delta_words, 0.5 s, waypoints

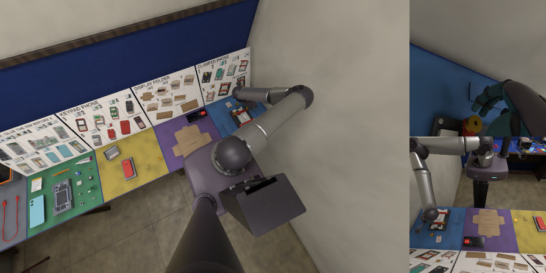R 321 875 568, 4 100 0, 100 -4 8, 39, tips 14 20 124, 23 74 125, 6 74 125, -10 40 66, -22 40 58. Base. Camera 933, 0 93 36, 100 0 0

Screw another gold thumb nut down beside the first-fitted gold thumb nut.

R right 3 near 2 ccw 68 open 1t500500500m500500500r500500500l501499501 B500500500
